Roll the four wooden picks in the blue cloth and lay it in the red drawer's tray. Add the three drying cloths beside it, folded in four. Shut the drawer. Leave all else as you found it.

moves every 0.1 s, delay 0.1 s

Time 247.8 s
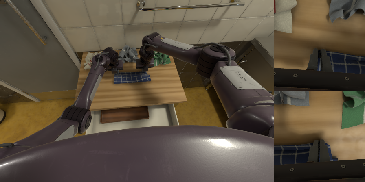C562 R511665381497597523599500512002e564572316 L463665376497597522599500512008e442610276

R506499500500501499500 L496501499
L499500499
hold
hold
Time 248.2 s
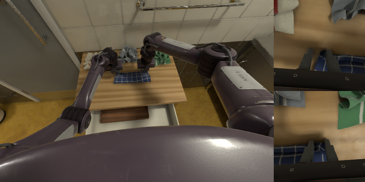C562 R513665381498597523599499512030e565572316 L462665376497597522599500512030e442610276

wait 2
R500500501 L499499501
R500501504500500501500 L499500504
R500501507 L498500507
R499500508 L497499509
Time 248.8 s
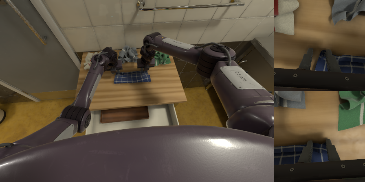C562 R513665383497597523599500511030e563572316 L461665377497597522599500512030e442608278

R500499509 L497499509
R500498509 L498498508
R500498507 L498499506
R500499505 L498499505
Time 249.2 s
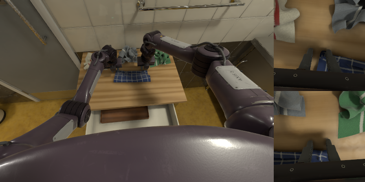C562 R513665387497597522599500512030e558572316 L460665381497597522599500512030e442605282

hold
hold
L500499499
hold
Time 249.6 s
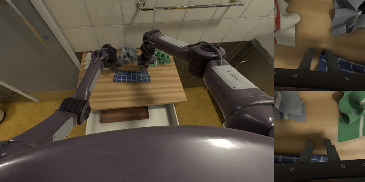C562 R513666388497597522599500512030e556572316 L460665383497597522599500512030e442604283

hold
hold
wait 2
R501498497
hold
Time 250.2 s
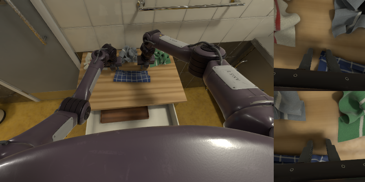C562 R513665388497597522599500512030e557572316 L460665383497597522599500512030e442604283

hold
R500499498
hold
R500498498 L499497498
R500494497 L499494497
R501490497e499493502 L499491497
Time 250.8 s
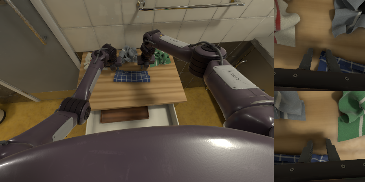C562 R513665388497597522599500512030e558572316 L459665383497597522599500512030e442604282

R501488497 L499488497
R501487497 L499487497
R501487496 L499487497
R500488497 L498488497
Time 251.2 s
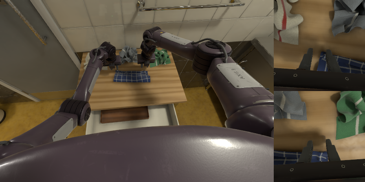C562 R513660387497597523599500512030e560568317 L459660382497597522599500512030e442605281

R500490497 L498490497
R500493497 L499493498
hold
hold
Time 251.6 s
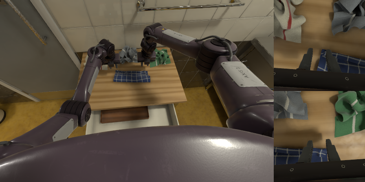C562 R513657387497597523599500512030e562567317 L458657382497597522599500512030e443605281

hold
R500499498
hold
hold
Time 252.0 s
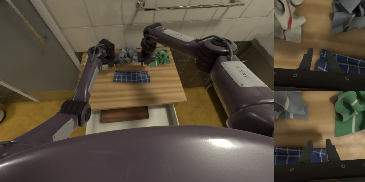C562 R513657387497597523599500512030e562567317 L458657382497597522599500512030e443605281

hold
hold
hold
hold
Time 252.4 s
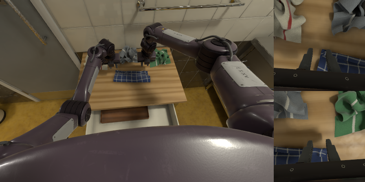C562 R513657387497597523599500512030e562567317 L458657382497597522599500512030e443605281

R499497496500497499540 L497498496500502500500
R498494493500494499540 L495497494500505501500
R497492490500491498540 L492496493501508503500
R497490488501488497540 L490495492501510503500
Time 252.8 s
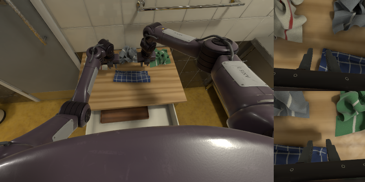C562 R512656385497597522598499518040e563566317 L457656380497597522600502507030e441607279

R496488487501486497528 L488495489500513503500
R495488486500484496500 L486495489500514504500
R494490485500484496500 L486495489501514505500
R493491487500484496500 L487495489501514504500
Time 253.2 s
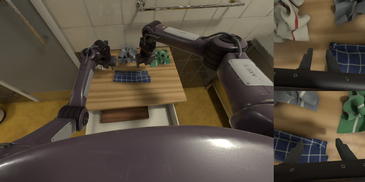C562 R510651380497597523592493540075e567563318 L451654376496597524599508487030e439610276

R492495489500484496500 L486494489501514504500e492501497
R491498490500484497500 L486494489501514504500
R490498491500484497500 L486494489500514504500
R491498491500484496500e491494502 L487495488500514505500
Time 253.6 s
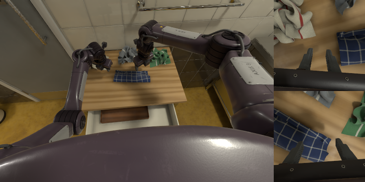C562 R507649376497597522579489561075e566562318 L445652372495596527593514466030e437612273

R491498490500484496500e491494502 L487495489501514505500
R490498490500484497500e491497502 L487494489501514504500
R490499491500485497500e492498501 L487494489500514504500
R491499491500485497500e490497502 L488494489500514504500
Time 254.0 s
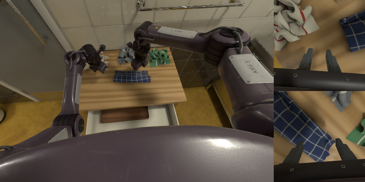C562 R502649372497598521560485578075e564559319 L439650367495596529582521446030e436613270

R491499491500484496500 L487495489500514504500
R491498490501484496500 L487495489501513504500
R491498490500484497500 L487494489501513504500e502503495
R491498491500484497500 L487494489500514505500e506504494
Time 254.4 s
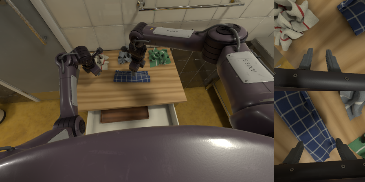C562 R498649368497598521538481590075e561557319 L433648363495595531567526431030e437615267

R491499491500484497500 L488494489500514505500e507503495
R492499491500485497500 L488494489501514504500e506502496
R492498492501486497500 L489495490501513504500e506502496
R493498492501487497500 L490494491501511504500e505502497
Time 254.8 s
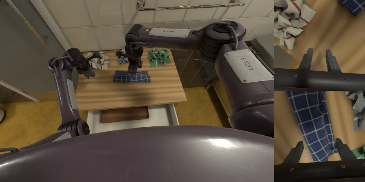C562 R494648365497598521515480597075e559555320 L428646358496594533548531418030e442617264

R495499493500490497500 L492495492500509503500e504500499
R497499495500493498500 L495497494500506502500e501500499
L498498497
hold
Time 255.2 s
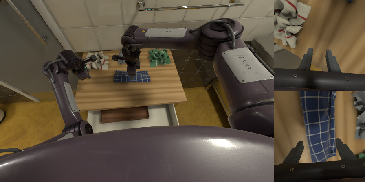C562 R492648363498598521500479598075e557555320 L425645356496594534537533413030e445618263

hold
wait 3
L501498499
R501500500 L501498499500501500500
hold
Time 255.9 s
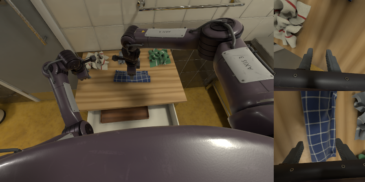C562 R492648363498598521500479598075e557555320 L425644356496594534537533413030e445617263

hold
hold
R500502499498499500503 L500498498
R500505500495499500500
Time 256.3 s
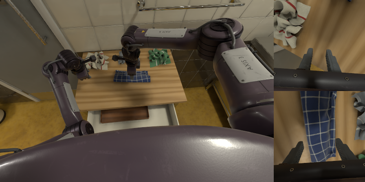C562 R492649363498598519500481598075e556555320 L424644356496594534537533413030e445617264

R500509501493499499500
R500512502491499499500
R499515502490500499503
R499516501491500499500
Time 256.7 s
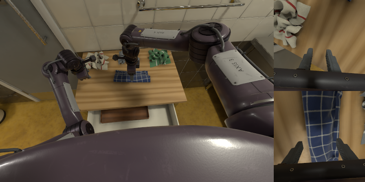C562 R491654364499600506499494600078e548559319 L424644356496594534537533413030e445617263

R499516500494499499500 L501499499
R500516500497499500500
R501515499
R502514499
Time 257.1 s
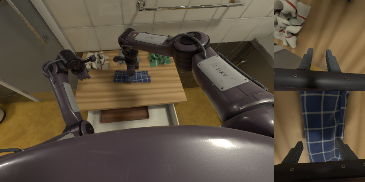C562 R491662365500600499498501600078e540564317 L425644356496594534537533413030e445617263

R502511499
R501507499
hold
R501500498
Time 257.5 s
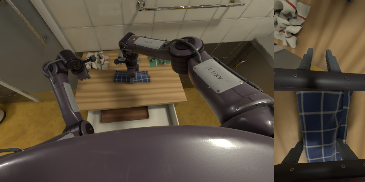C562 R491666365500600500498500600078e538566316 L425644356496594534537533413030e445617263

hold
hold
hold
hold
hold
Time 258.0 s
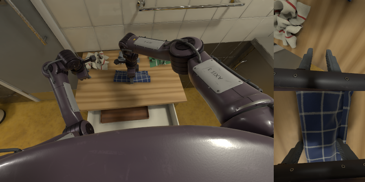C562 R491666365500600500498500600078e538566316 L425644356496594534537533413030e445617263

hold
hold
hold
hold
